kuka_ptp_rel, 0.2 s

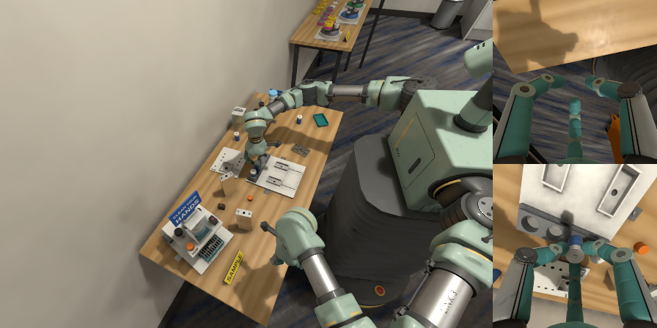R joints 74 24 -76 79 -144 115 128, 570 -136 74, 0 1 -100, 41 91 0, 20, tips 0 -18 145, 16 9 145, -15 9 146. L joints 90 57 -92 120 -125 107 -61, 420 274 140, 0 0 -100, 0 -100 0, 34, tips 0 25 147, 22 -12 147, -22 -13 147. Torso joints 304. Base. Camera 466 485 884, 15 -59 -79, -99 -15 -7

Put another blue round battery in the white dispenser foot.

R: PTP_REL {A1 -0.73, A2 -0.13, A3 0.02, A4 -0.34, A5 -0.24, A6 -0.72, A7 0.13}
R: GRIP(5.0)
R: SET_thumb({thumb_x 0.0, thumb_y 9.3, thumb_z -7.5})
R: SET_index({index_x -10.0, index_y -5.7, index_z -10.0})
R: SET_middle({middle_x 10.2, middle_y -6.5, middle_z -9.9})
L: GRIP(34.1)
